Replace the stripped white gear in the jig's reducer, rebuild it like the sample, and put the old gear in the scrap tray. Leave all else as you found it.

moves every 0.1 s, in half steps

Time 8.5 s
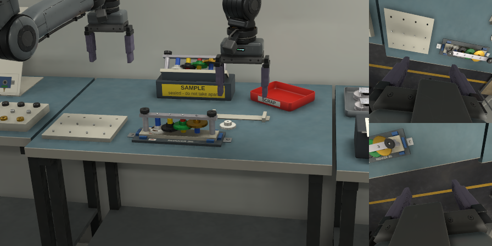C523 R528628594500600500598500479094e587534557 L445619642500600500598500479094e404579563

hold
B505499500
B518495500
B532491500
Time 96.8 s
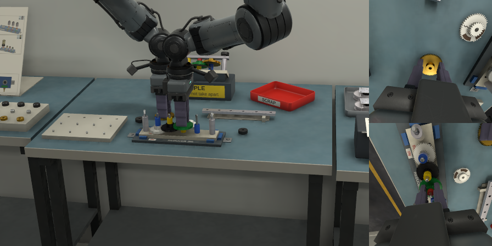C523 R491661630500600500521500598018e537577563 L477670670500600500479500402034e437553622

hold
hold
hold
hold
hold
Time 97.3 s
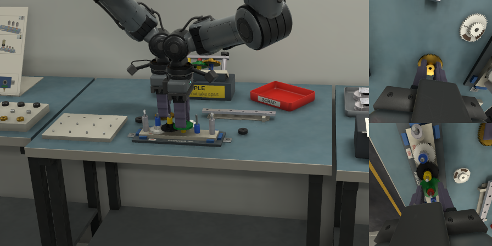C523 R491661630500600500521500598034e537577563 L477670670500600500479500402019e437553622

hold
hold
R500488500
R501474502500500500503
R502460503
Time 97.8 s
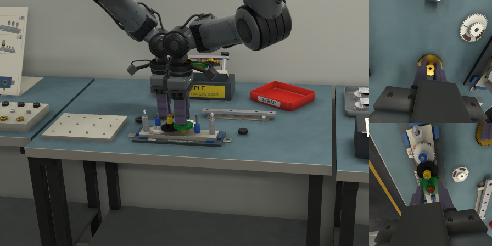C523 R491658630500600500521500598034e536577562 L477670670500600500479500402019e437553622

R511454510
R529468524
R546488537
R562504549
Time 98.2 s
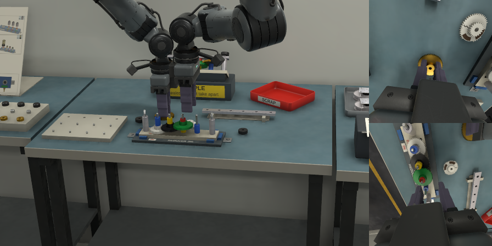C523 R497651635500600500521500598037e535577562 L477670670500600500479500402019e437554622

R567512555 L500498500
R570520558 L501488502
R570526558 L502472499
R570532558 L509452488
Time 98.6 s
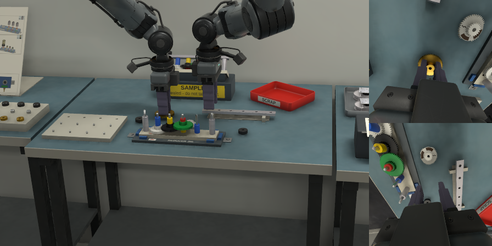C523 R512656647500600500521500598037e541573573 L477667670500600500479500402019e432555622

R568534557 L516438469
R567530555 L529432447
R564522550 L539434429
R546514537 L547450420
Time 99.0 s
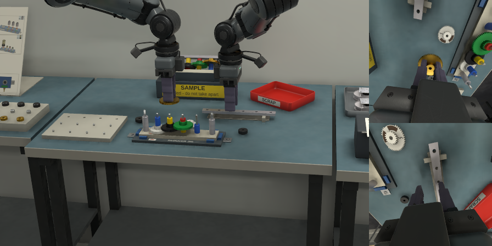C523 R527662659500600500521500598037e544565586 L483653659500600501479501402019e420562618

R527510521 L549470416
R510506508 L548488414
R504500502 L548500414
L546504418
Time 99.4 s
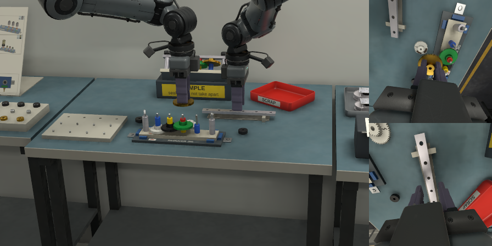C523 R531663662500600500521500598037e544563590 L492649643500600500479500402019e423567609

R500500500500502500500 L542506427
L530506449
L518502468
L508500486
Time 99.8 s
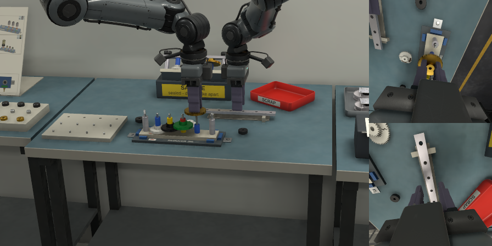C523 R531663663500600500522500598037e544563590 L500651628500600500479500402019e426570604

L502500496
hold
hold
hold
R500504500
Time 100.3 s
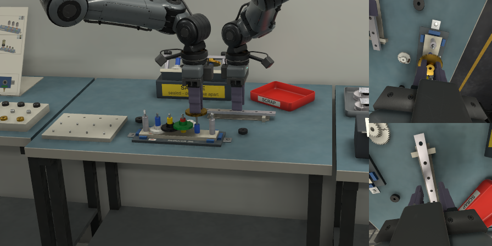C523 R531663662500600500522500598037e544563590 L500651628500600500479500402019e426570604

R500508500 L501502502
R500510500
R500510500 L500502500
R500510500 L500504500
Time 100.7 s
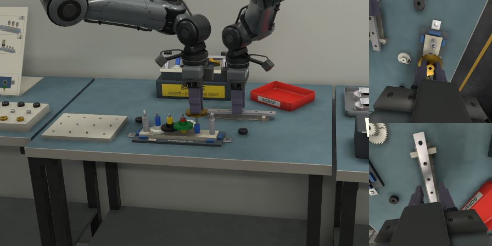C523 R531666662500600500522500598037e543562591 L500651628500600500479500402019e426569604

R498506501 L498508501
R498504501 L500508500
L500510500
R500504500 L498512501
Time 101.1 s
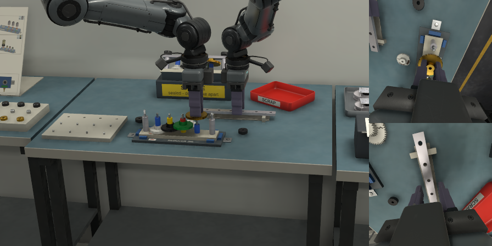C523 R531667662500600500522500598037e542562592 L500654628500600500479500402019e426569604

R500504500 L498510501
R500504500 L499510498
R500504500 L499512498
R500504500 L500512500
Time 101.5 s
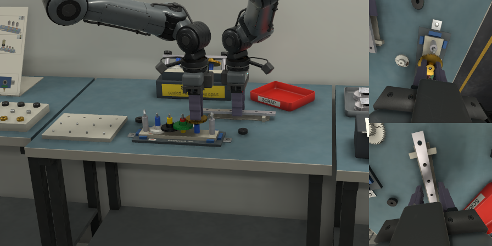C523 R531668662500600500522500598037e542562592 L500656628500600500479500402019e427569605

R500504500 L500510500
R500504500 L500510500
L500510500
R500502500 L500508500
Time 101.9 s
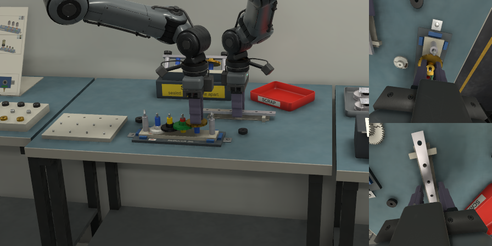C523 R531668662500600500522500598037e541561593 L500659628500600500479500402019e427569605

R500502500 L500504500
hold
hold
R500500500500500500463 L500500500500500500515
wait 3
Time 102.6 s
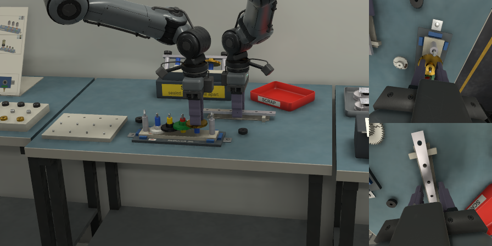C523 R531669662500600500522500598037e541561593 L500659628500600500479500402032e427569605

hold
hold
hold
hold
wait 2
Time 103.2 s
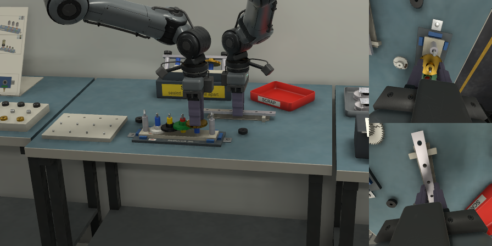C523 R531669662500600500522500598017e541561593 L500659628500600500479500402034e427569605

L498488501500500500503
L495476503500496500500
L483466515500478500500
R500498500 L469464526500460500500
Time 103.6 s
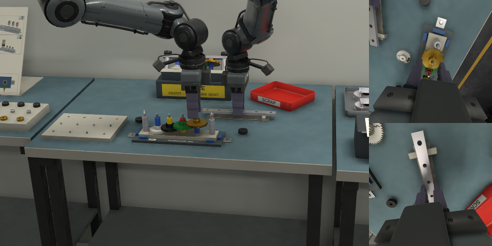C523 R531669662500600500522500598017e541561593 L498653630500600500490500400037e425570604

R500488500 L451476539500442500500
R497474499 L441492545500428500500
R485454491 L437502550500420500500
R471438480 L436506553500420500500
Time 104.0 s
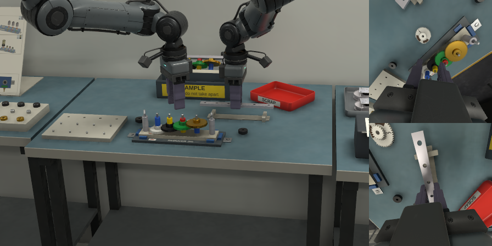C523 R528661661500600500522500598017e544564589 L485651640500600500544500410037e417574598

R458434465 L434516552500420500500
R442440456 L435524551500420500500
R434460449 L437536550500420500500
R431480448 L436544553501420502500
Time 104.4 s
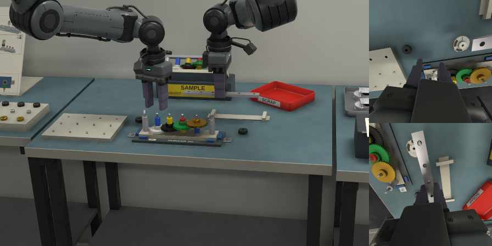C523 R516650651500600500522500598017e542571577 L471658652500600500588500453037e412575595

R429492449 L439544549501424502500
R431500448 L444538546502430499500
R431504448 L458528535502448499500
R431506448 L473518521501468502500
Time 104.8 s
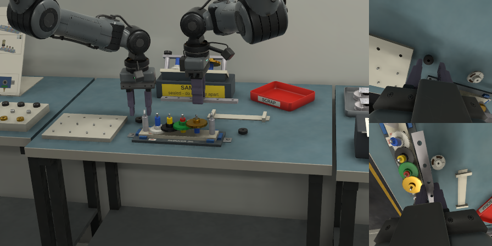C523 R500650640500600500522500598017e536575568 L460665661500600500600500497037e410575596

R435504451 L490508511500484500500
R440502455
R453502465
R470502478
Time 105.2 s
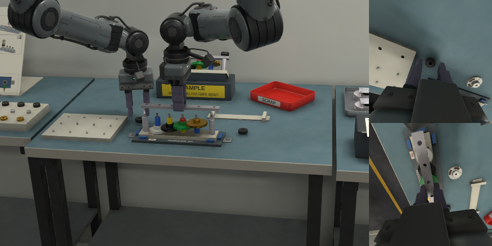C523 R489651631500600500522500598017e533577562 L459666661500600500600500502037e411575597

R488500491
hold
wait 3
L500502500
R498502501500498500500 L500506500
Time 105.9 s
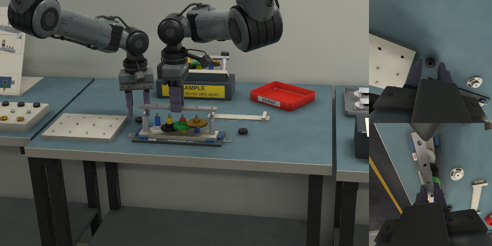C523 R488651630500600500522500598017e532578561 L459666661500600500600500502037e411575597

L500510500
R501502502 L500512500
R501504502 L501510502
R500508500 L501506502
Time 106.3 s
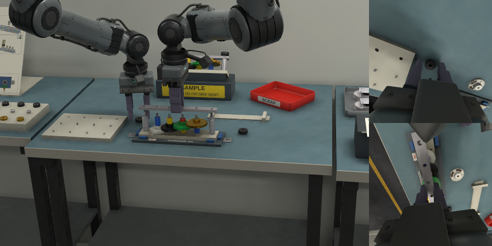C523 R488652630500600500521500598017e533577562 L459668661500600500600500502037e411574598

R498510501 L500504500
R500510500 L500506500
R502512499 L500506500
R500512500 L500504500
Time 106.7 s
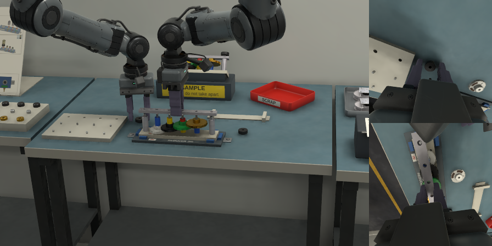C523 R488654630500600500521500598017e534577563 L459669662500600500600500502037e411574598

R500510500 L502506499
R500510500 L500506500
R502512499 L500504500
R502510499 L499504498
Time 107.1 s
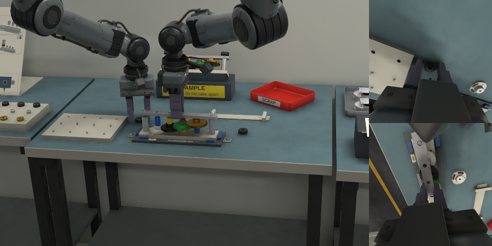C523 R488656630499600500521500598017e535577564 L459671661500600500600500502037e412574599

R500504500
L500500500
L500500500500500500477
hold
L500500500
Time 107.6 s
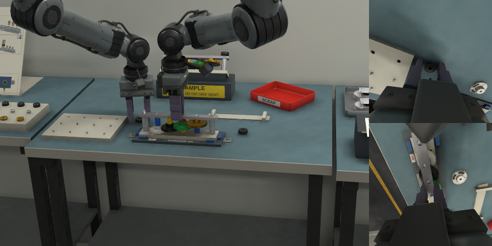C523 R488657630500600500521500598017e535577565 L459671661500600500600500502037e412574599

hold
hold
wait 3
R500500500501500502519
hold
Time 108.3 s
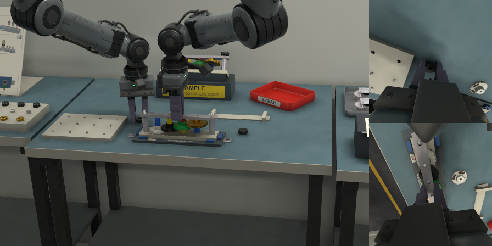C523 R488657630500600500521500598017e535577564 L459671661500600500600500502025e412574599

hold
hold
hold
hold
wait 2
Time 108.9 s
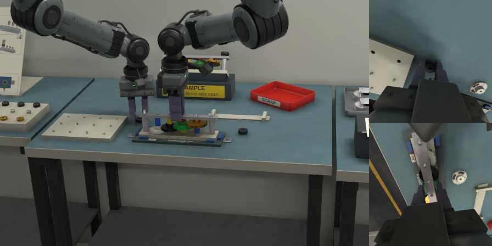C523 R488657630500600500521500598035e535577564 L459671661500600500600500502025e412574599

hold
hold
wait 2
R513488502 L499486498500498500500
R529474501 L501470495500490500500
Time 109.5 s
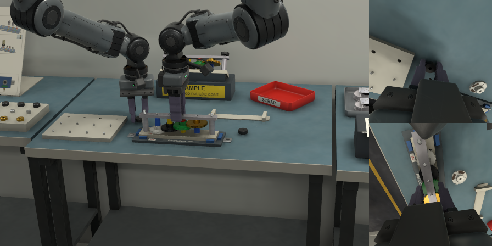C523 R489656631500600500521500598036e535577564 L459670661500600500600500502025e411574598

R553466503 L507454481500466500500
R576466505 L510438466500438500500
R591478507 L511430453501414502500
R597494506499500498500 L512432446501400502500
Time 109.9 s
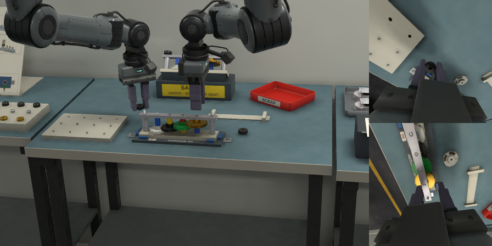C523 R504649632499600500521500598036e537578559 L460657655500600500590500544025e411578583

R599506508 L514446442500394500500
R597518509 L513466441498392501500
R587534508 L514486442498392501500
R571548506 L514500447500400500500
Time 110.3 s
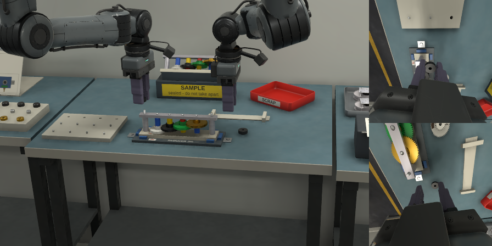C523 R525653633500600500521500598036e548576559 L463649642500600500530500595025e410580570

R544556503 L509506457500422500500
R521554504 L506506471500450500500
R505540501 L503502489501476502500
R503524501
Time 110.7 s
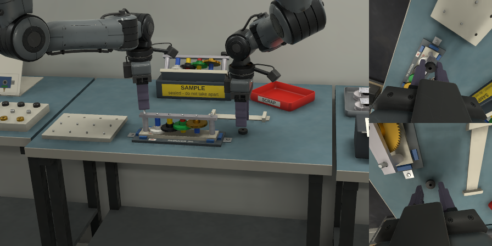C523 R531664634500600500521500598036e554573561 L465650635500600500488500599025e409580566

R502512499 L500500500500500500500
hold
hold
hold
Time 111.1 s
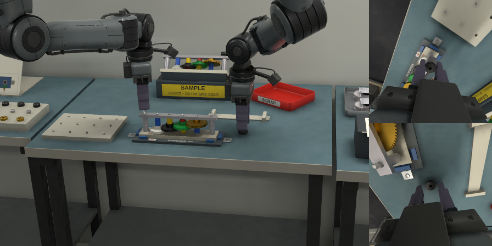C523 R532666634500600500521500598036e554573561 L465650635500600500488500599025e409580566

hold
hold
hold
R497500499
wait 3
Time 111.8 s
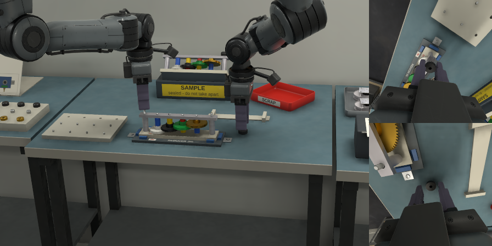C523 R531666634500600500521500598036e554573561 L465650635500600500488500599025e409580566

R500510500
R500520500
R500522500
R501520502
